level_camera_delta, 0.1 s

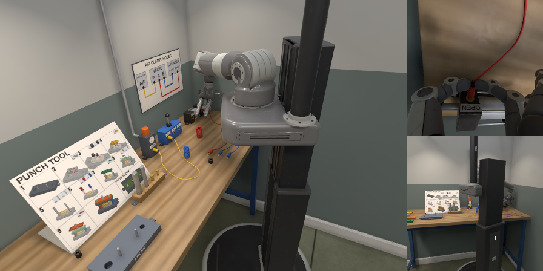R -19 659 1466, -12 98 -12, -30 -16 -94, 7, tips 0 -22 158, 30 124 157, 0 9 161, -30 124 157. Base. Camera 693, -3 50 87, 100 6 0

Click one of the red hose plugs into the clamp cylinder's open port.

R495499502500500500493t500513494i500492506m500482488r500491508
